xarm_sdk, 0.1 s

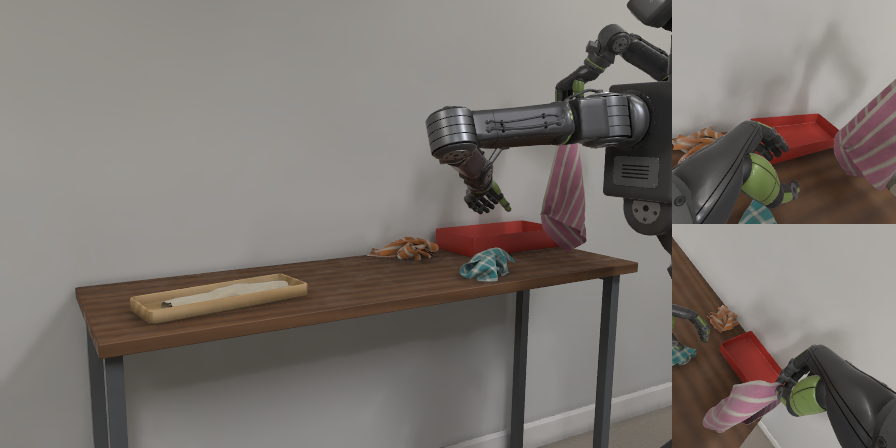R 418 -96 399, -1 0 -100, 94 34 -1, 0, tips 16 46 121, 21 56 125, 4 54 124, -13 52 122, -28 53 109. L 417 141 166, 0 -76 -65, -99 10 -11, 44, tips 15 -17 124, 21 -77 125, 4 -76 125, -12 -78 122, -28 -79 109. Base. Camera -851 1285 376, 88 -45 -16, -46 -89 0
right.set_servo_cartesian([417.6, -96.0, 399.1, -179.7, 0.0, 110.0])
right.set_gripper_position(0)
right.move_thumb(15.8, 45.7, 121.4)
right.move_index(20.6, 56.2, 124.9)
right.move_middle(4.5, 53.6, 124.0)
right.move_ring(-12.5, 51.6, 122.1)
right.move_little(-27.9, 52.9, 109.3)
left.set_servo_cartesian([417.4, 141.4, 165.6, -170.6, -48.7, -102.8])
left.set_gripper_position(391)
left.move_thumb(15.0, -17.3, 124.0)
left.move_index(21.0, -76.6, 125.2)
left.move_middle(4.2, -76.5, 125.0)
left.move_ring(-12.5, -77.8, 121.8)
left.move_little(-27.7, -79.3, 109.4)
base.move(0.0, 0.0, 0.0)

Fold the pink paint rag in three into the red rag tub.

right.set_servo_cartesian([418.0, -94.8, 399.0, -179.6, 0.0, 115.9])
right.move_thumb(17.1, 59.0, 115.3)
right.move_index(20.0, 45.2, 120.7)
right.move_middle(4.7, 50.3, 122.5)
right.move_little(-27.7, 53.4, 109.3)
left.set_servo_cartesian([420.4, 123.6, 166.4, -172.2, -50.4, -104.0])
left.move_thumb(15.1, -17.0, 124.0)
left.move_middle(4.2, -76.4, 125.0)
left.move_ring(-12.5, -77.8, 121.7)
left.move_little(-27.7, -79.1, 109.4)
base.move(-0.1, 0.0, 0.0)
